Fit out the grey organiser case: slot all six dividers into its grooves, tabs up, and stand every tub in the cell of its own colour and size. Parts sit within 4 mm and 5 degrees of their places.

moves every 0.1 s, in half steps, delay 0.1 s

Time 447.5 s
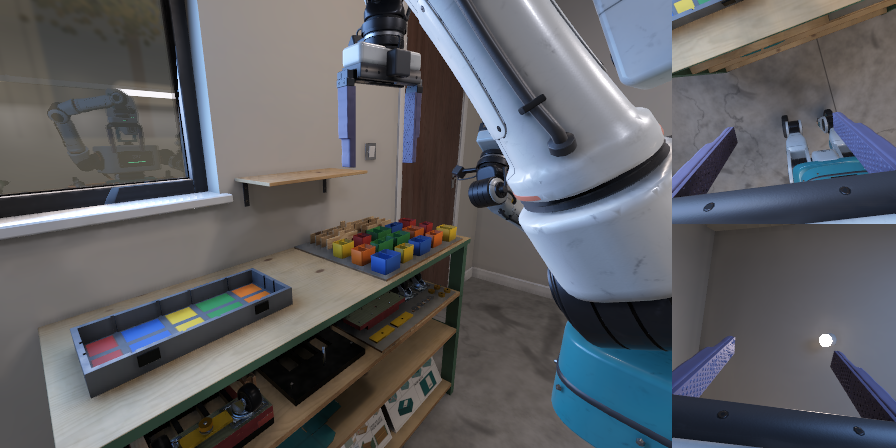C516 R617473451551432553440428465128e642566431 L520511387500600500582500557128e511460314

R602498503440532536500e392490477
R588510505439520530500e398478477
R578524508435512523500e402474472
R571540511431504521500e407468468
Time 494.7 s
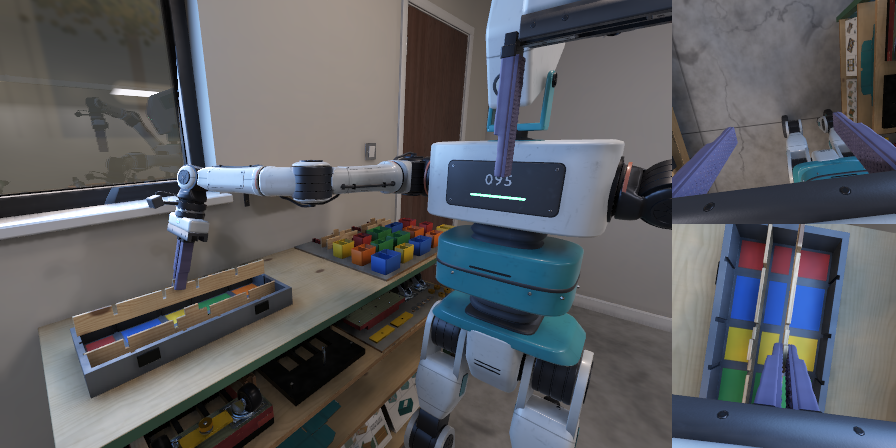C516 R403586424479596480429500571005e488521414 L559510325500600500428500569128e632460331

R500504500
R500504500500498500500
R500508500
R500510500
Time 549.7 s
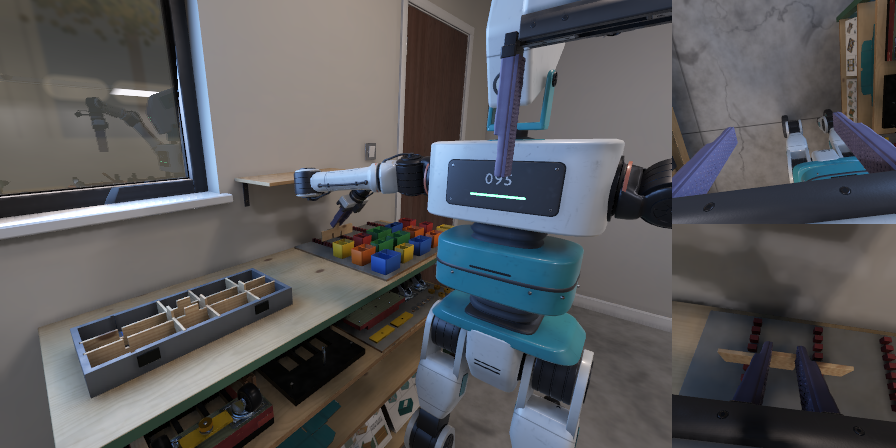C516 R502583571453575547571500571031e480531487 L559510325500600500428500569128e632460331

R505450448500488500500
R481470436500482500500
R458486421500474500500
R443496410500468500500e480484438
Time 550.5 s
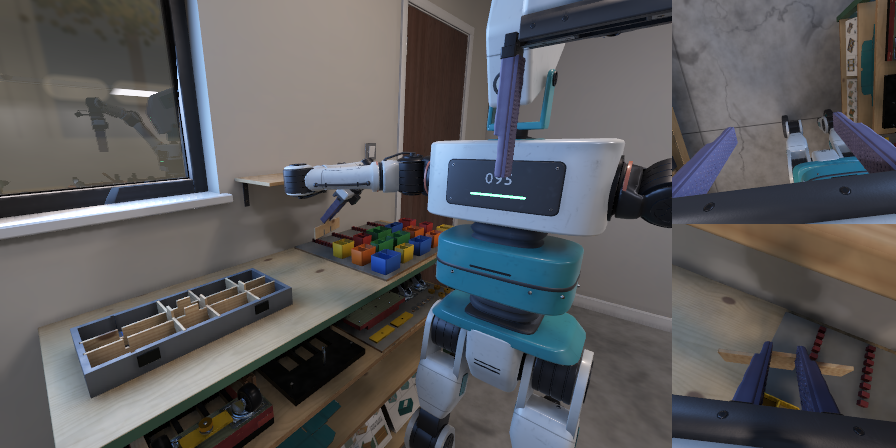C516 R484575537439574528541499591031e474521463 L559510325500600500428500569128e632460331

R437496407498472500500e505450412
R437498409498474500500
R437498409500476500500
R439500409500476500500
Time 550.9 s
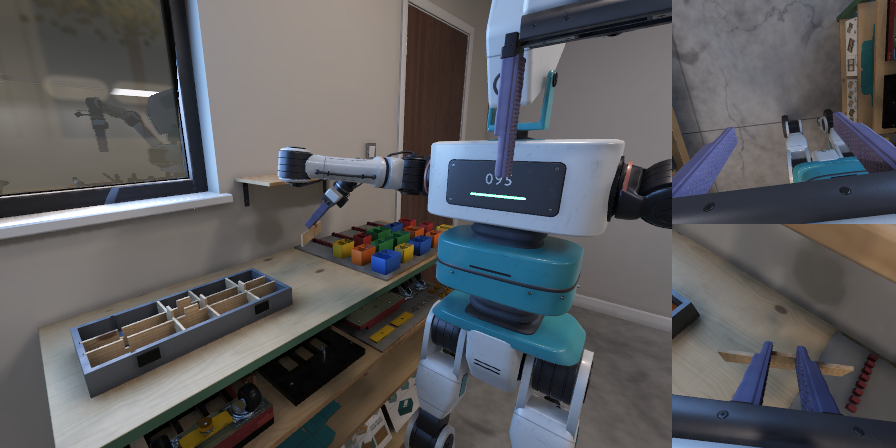C516 R470574516435574515522500598031e476514442 L559510325500600500428500569128e632460331

R439500409500478500500
R437498411498480500500
R437498411498480500500
R437500411500482500500e549496419
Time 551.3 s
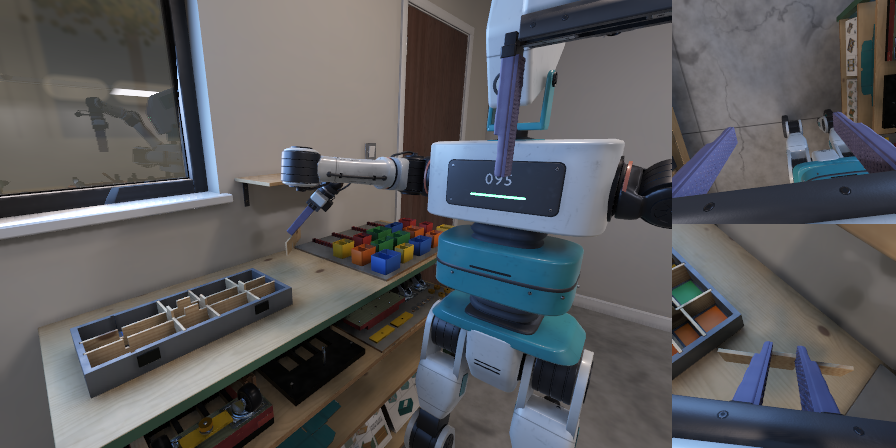C516 R458574499434575505508500600031e484514421 L559510325500600500428500569128e632460331

R437498411500484502500e552500423
R437498413500484502500e552514429
R437500413500486500500
R435500415500486500500
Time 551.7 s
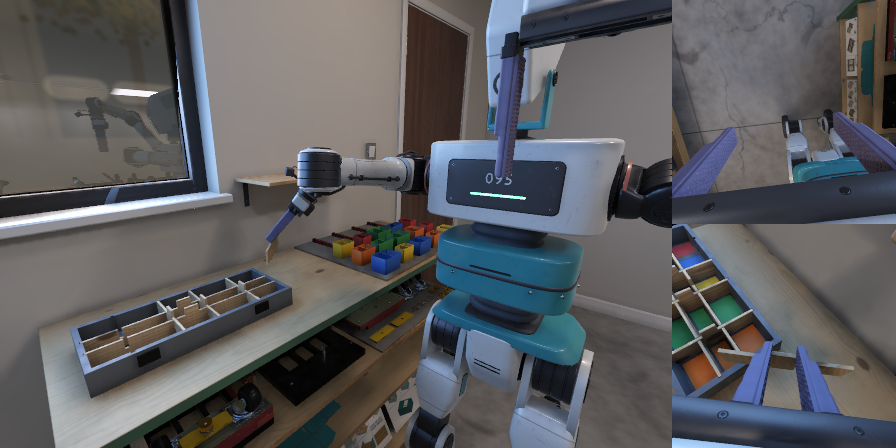C516 R442574477434575496494500600031e496516405 L559511325500600500428500569128e632460331

R435500415500484500500
R435500413498484502500e533498471
R435500413498484502500
R437500413500482500500
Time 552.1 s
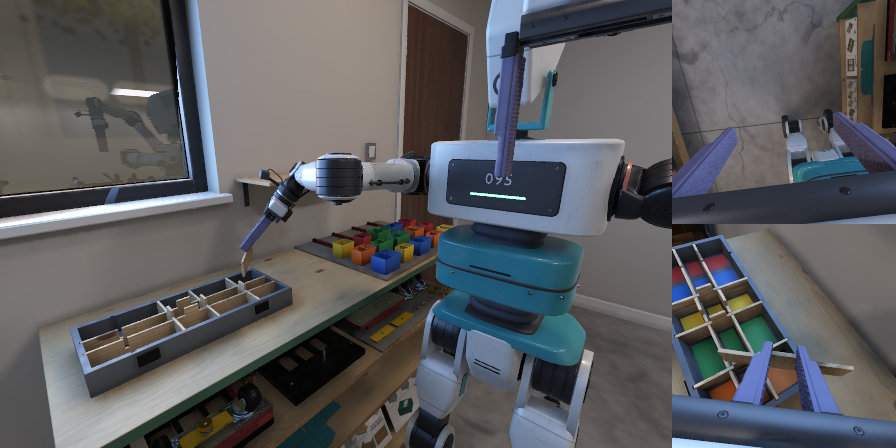C516 R429574460434575489484501599031e504517398 L559510325500600500428500569128e632460331

R437502413500480500500
R437500413500480502500e507502495
R437500413500478502500e500498500
R437502413500476500500e491500507
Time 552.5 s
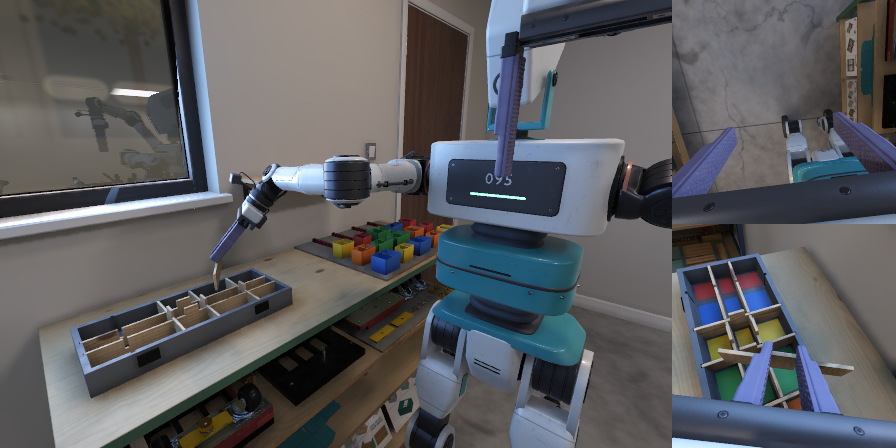C516 R413574438437575478467500594031e505518397 L559510325500600500428500569128e632460331

R437502413500476500500
R437500413498476502500
R437502413498474502500
R437502413500472502500e469506527
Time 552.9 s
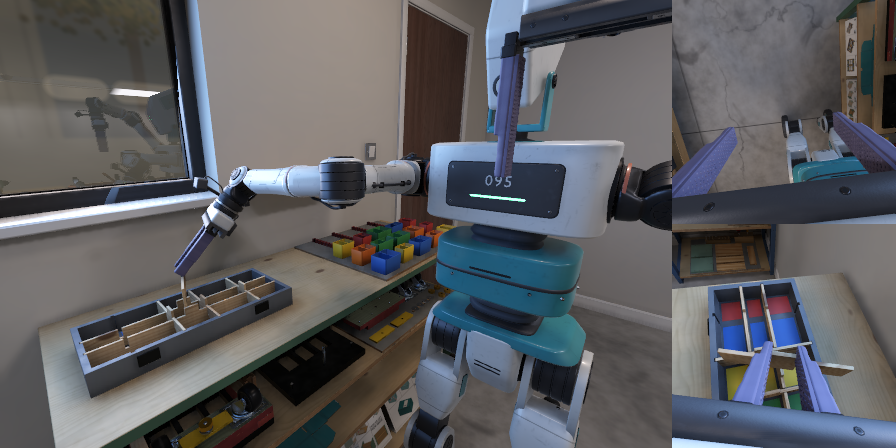C516 R399575418443575466449501586031e501520400 L559510325500600500428500569128e632460332

R439502415500472502500e460504536
R440504417498474500500e455506546
R451510433498478500500
R463516450496482500500
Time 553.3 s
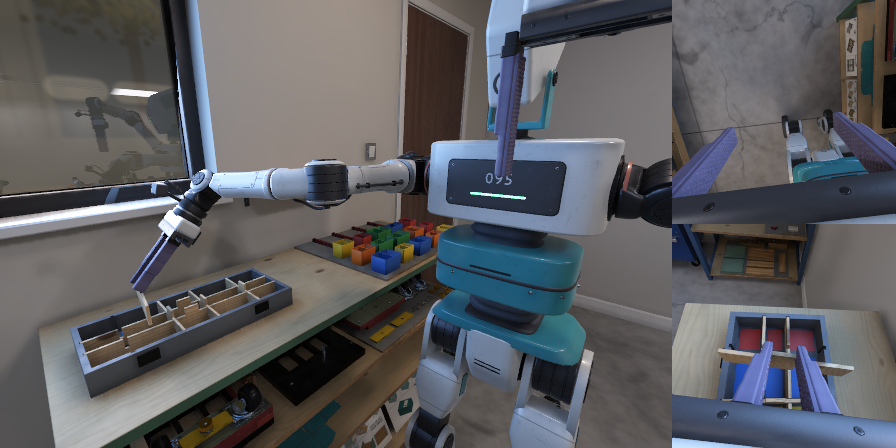C516 R387576400451575456433501575031e492521409 L559511325500600500428500569128e632460331

R477524471494488497500
R487528491492496495500
R494518501
hold
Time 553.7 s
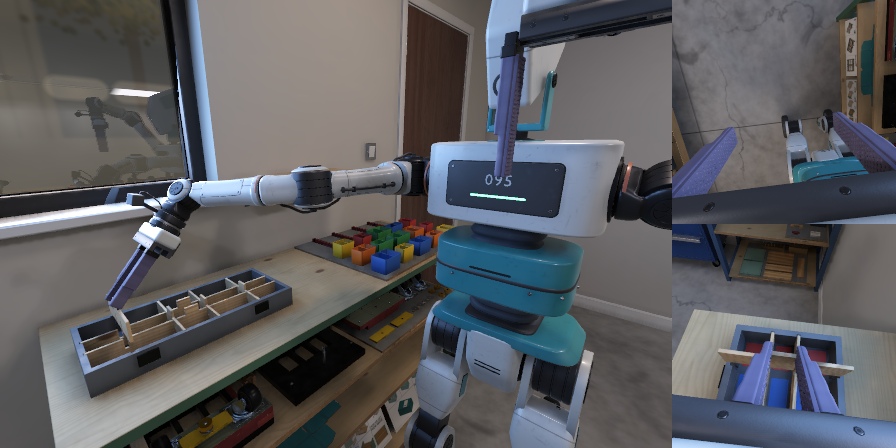C516 R383581396456575450430506571031e487524416 L559510325500600500428500569128e632460331

hold
hold
R500502500
R500504500
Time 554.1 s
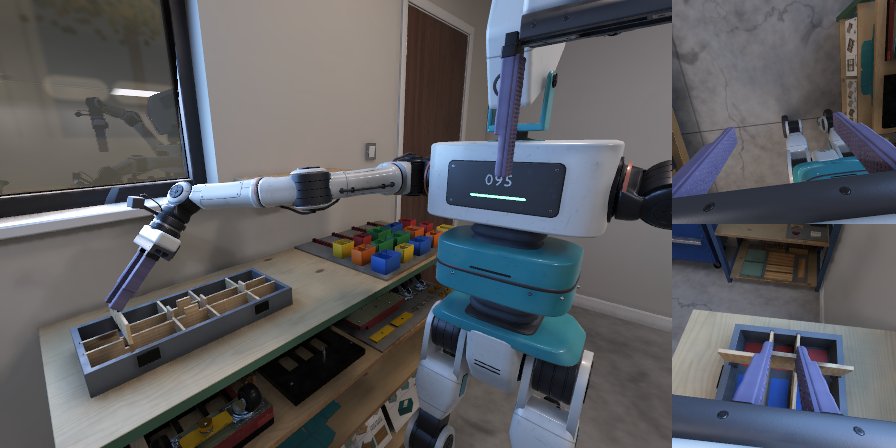C516 R383581396456574450430506571031e487525416 L559510325500600500428500569128e632460331

R500506500502500500500
R500508500
R500510498
R500510500
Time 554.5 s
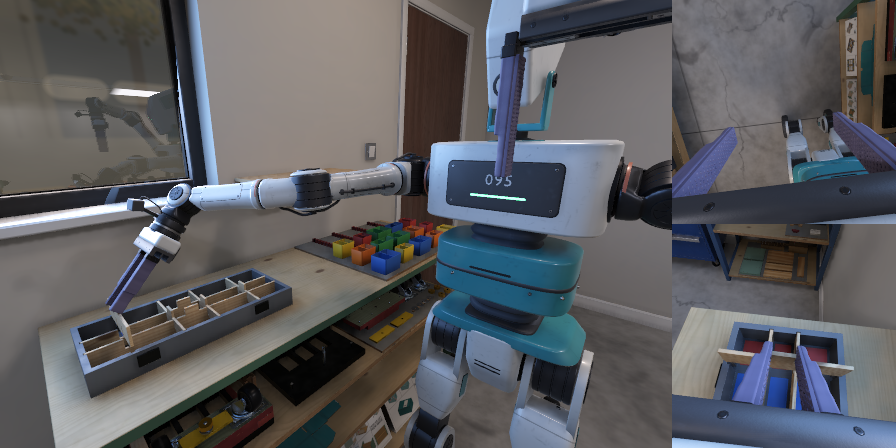C516 R383583396456575451430505571031e487526416 L559510325500600500428500569128e632460331

R500508502
R498506502
R498506502
R500506502502500500500
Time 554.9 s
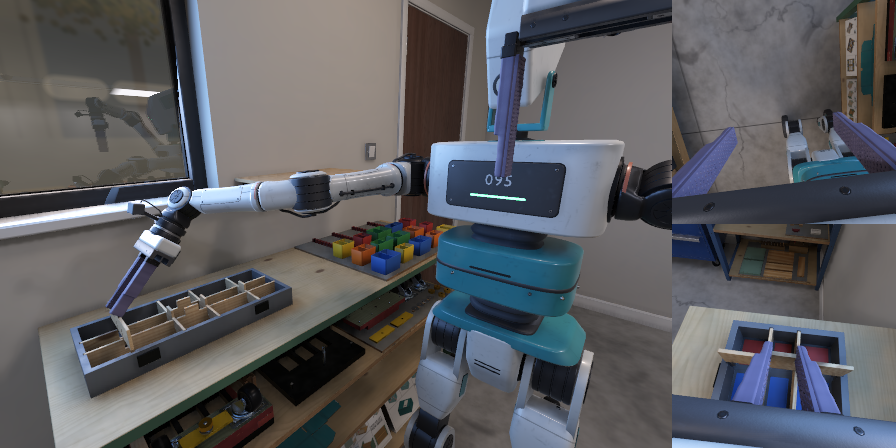C516 R383585396456575451430505571031e487527416 L559510325500600500428500569128e632460331

R502506500504500502500
R502508500506500505500
R502510498506500505500
R502510498
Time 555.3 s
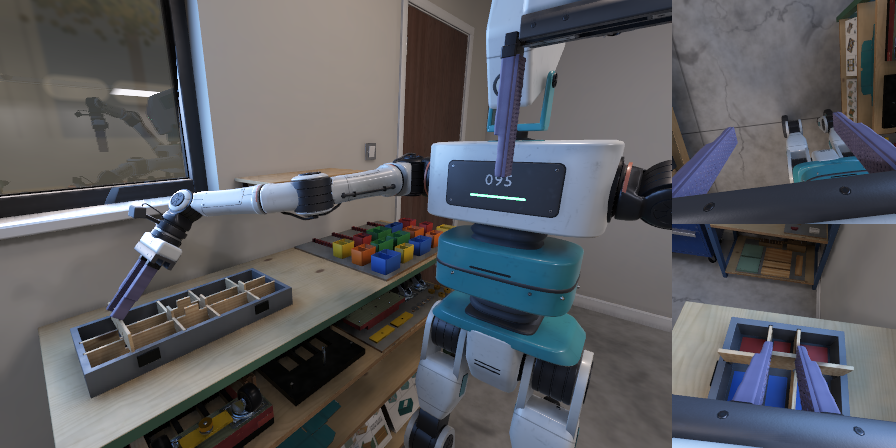C516 R383586396454575453429501571031e488528414 L559510325500600500428500569128e632460331

R502508500
R500508500
R500510500
hold
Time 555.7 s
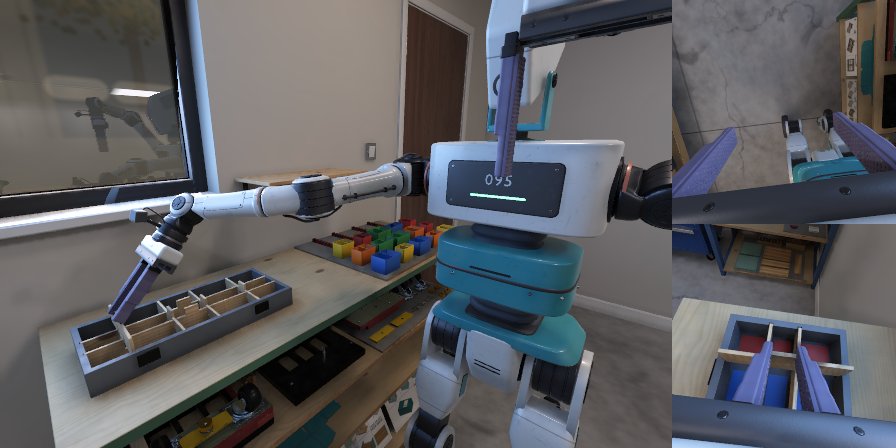C516 R383588396454575453429500571031e488529414 L559510325500600500428500569128e632460331

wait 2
R500500500
R502504500500500502500
R502508500
R500510500
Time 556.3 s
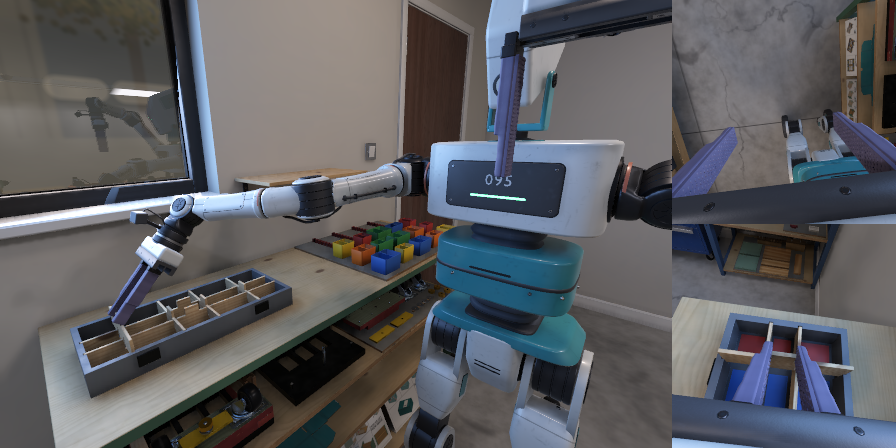C516 R384590396453575453429500571031e489530414 L559510325500600500428500569128e632460331

R500510500
R500510500498500500500
R500512500
R500512500
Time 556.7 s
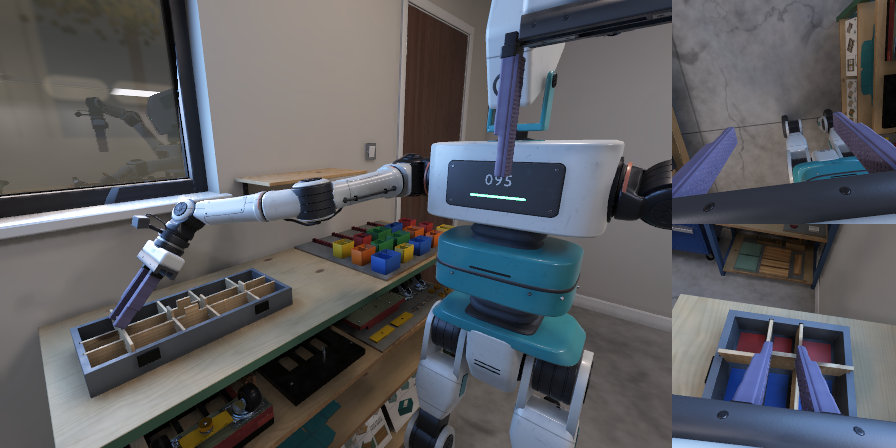C516 R383592396453574453429501571031e488531414 L559510325500600500428500569128e632460331

R500512500
R500512500
R500512500e500498502
R500510500
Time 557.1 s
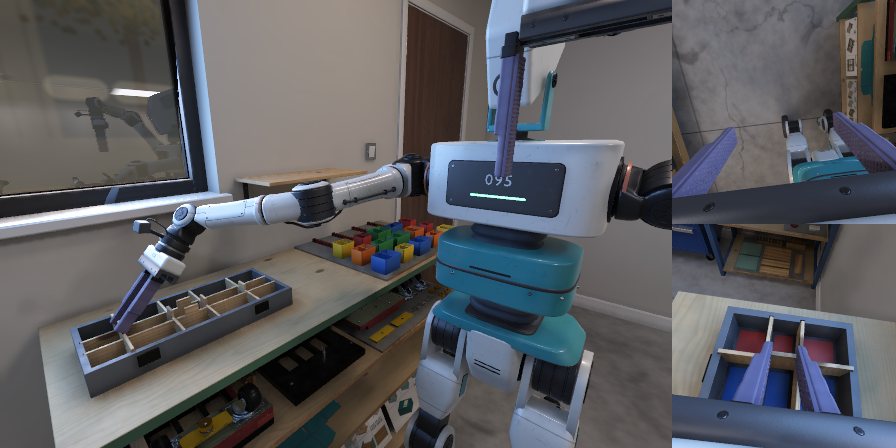C516 R383594396453574453429500571031e488532415 L559510325500600500428500569128e632460331

R500506500
hold
hold
hold
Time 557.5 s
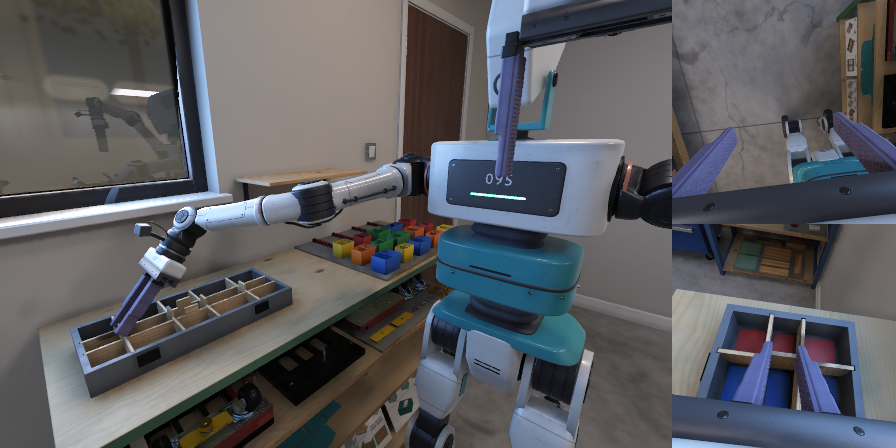C516 R383595396453574452429500571031e488532415 L559510325500600500428500569128e632460331

R500504502500500500511
hold
hold
hold
R500500500
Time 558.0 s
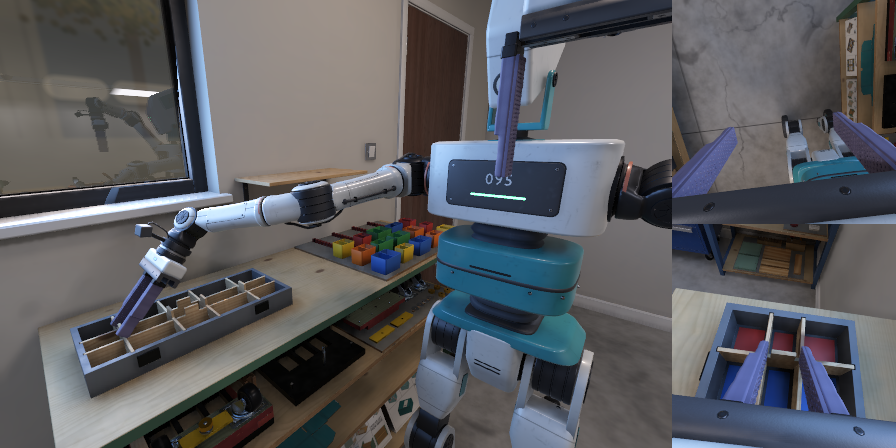C516 R383596396453574453429500571042e488532415 L559510325500600500428500569128e632460331

hold
R506492505
R513478511
R526464525500502500500
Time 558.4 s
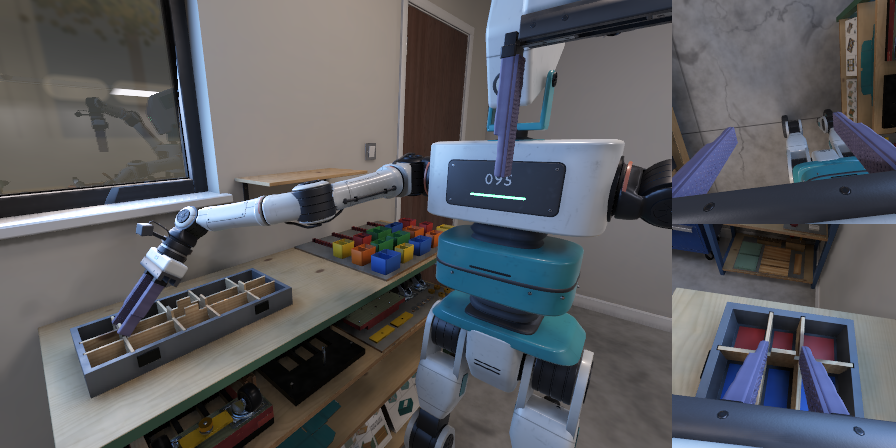C516 R385594397453574453429500571042e489531413 L559510325500600500428500569128e632460331

R538456544500504498500
R548462563502506498500
R556480580504512496500e527476469
R561494589505516494475e521482476
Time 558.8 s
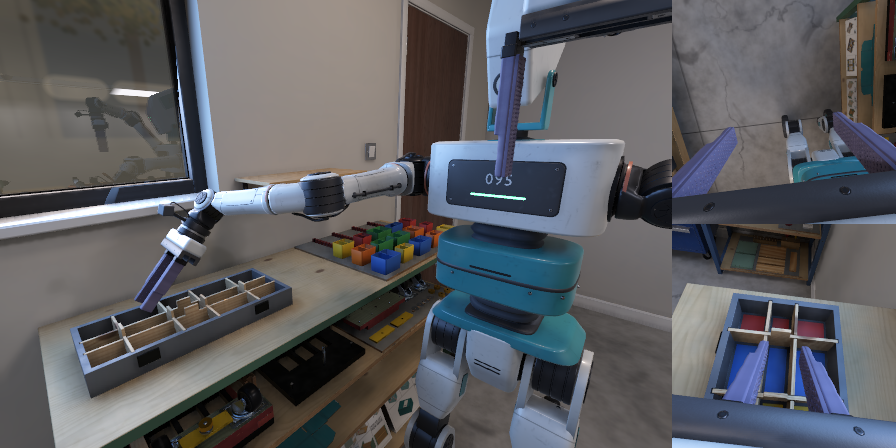C516 R397586413450576458435500576042e495525406 L559510325500600500428500569128e632460331

R563500591503518494500e516486482
R563500593503520494500
R563498591505520494500
R565500591505518492500
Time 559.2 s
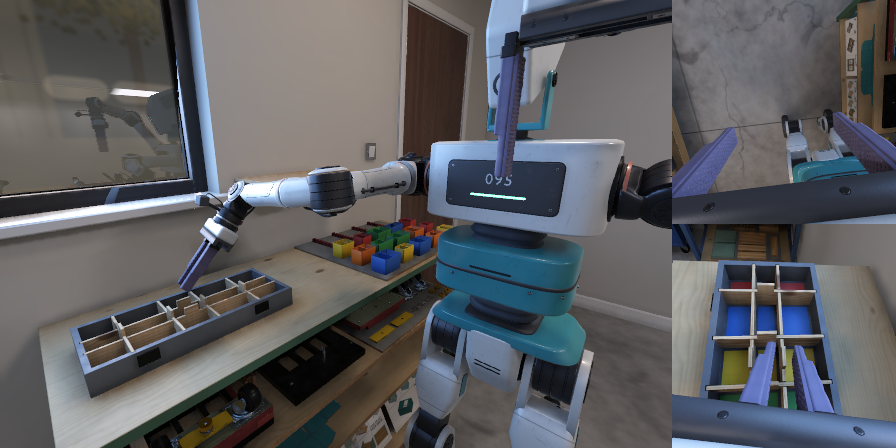C516 R411585433447578467447500585017e498523402 L559510325500600500428500569128e632460331

R567502589503518492500e500494500
R567500591503520494500e498490502
R567500589505520494500e493496507
R569500588503520492500e489496511
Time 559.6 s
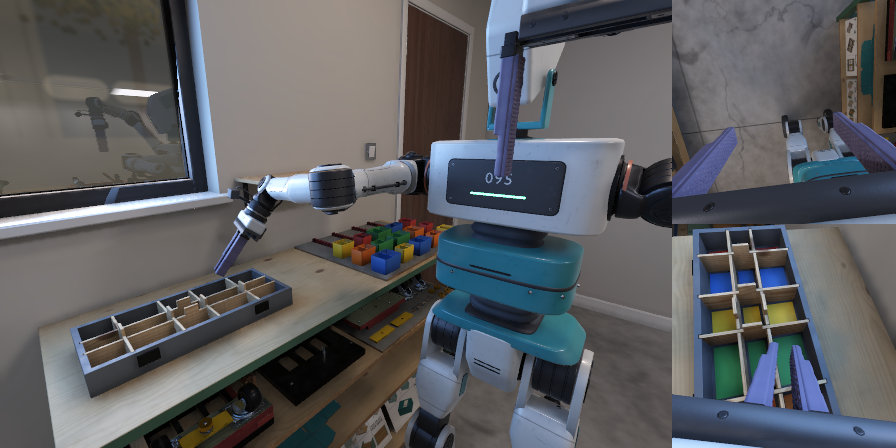C516 R424585450446581475458500591017e498522403 L559510325500600500428500569128e632459331

R571500588503522492500e486498515
R571500586503522492500e484498514
R572500582503522492500e479500524
R574498582503522492500e475502530
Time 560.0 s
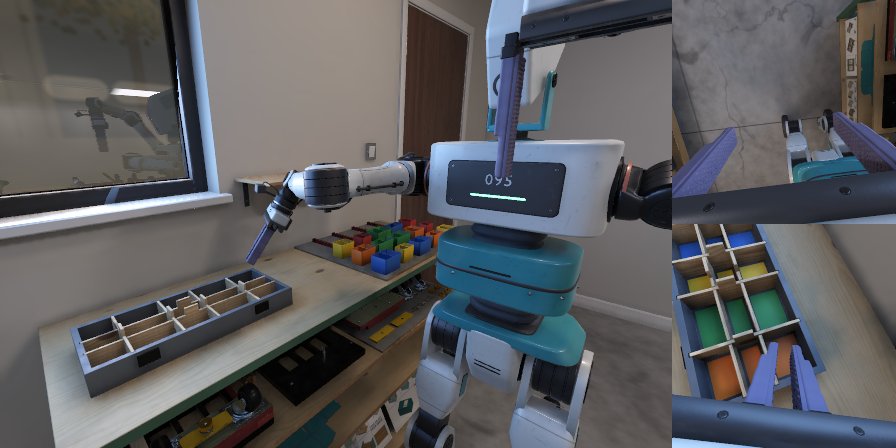C516 R442585472447584487476500597017e494522406 L559510325500600500428500569128e632460331

R576500582501522492500e470500535
R576500580501522492500e468500539
R578502579501522492500e465506547
R580500579501522492500e464504553 Le500498500
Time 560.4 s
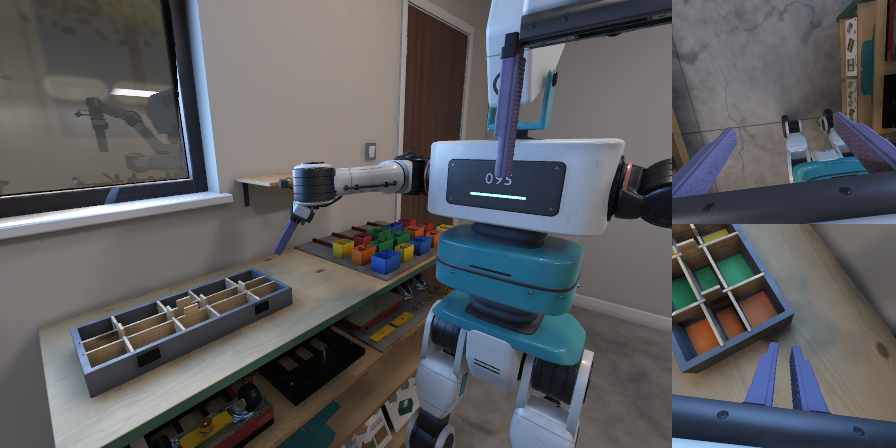C516 R459585489450587496493501600017e487522416 L559510325500600500428500569128e632459331

R580500577501524492500e465502563
R583500575501524492500
R585500573501526492500
R585500571499526492500
